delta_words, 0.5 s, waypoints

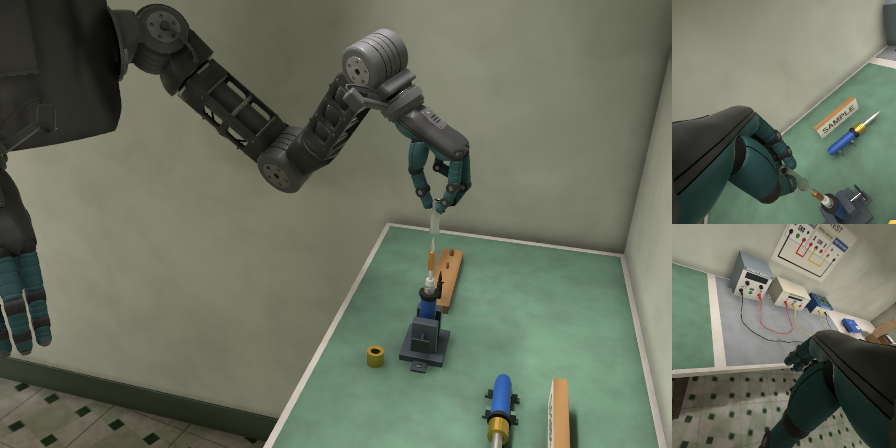R -308 347 529, 0 100 0, 53 0 -85, 96, tips 15 -12 123, 21 106 124, 4 106 125, -13 107 122. L 149 370 845, 3 100 -1, -90 3 42, 5, tips 15 -36 124, 24 -56 125, 6 -56 125, -10 -42 56. Base. Camera 633, 0 43 90, 100 0 0

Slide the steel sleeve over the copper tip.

R right 0 L left 1 down 25 away 1 tipnear 1 tipright 1 close 5t500493498i499504499m500504498r500500500 B500500500
